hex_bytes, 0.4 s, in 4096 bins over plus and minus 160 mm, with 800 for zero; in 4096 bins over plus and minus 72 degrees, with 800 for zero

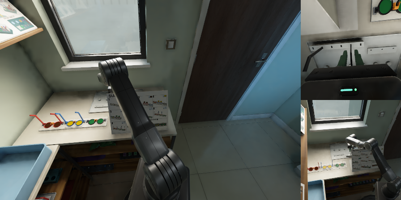R -268 668 740, 1 100 -6, -100 0 -9, 22. Base. Head 12 42. Camera 781, 0 67 74, 100 0 0

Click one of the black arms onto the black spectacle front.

801802955800800800CC0800800800800800
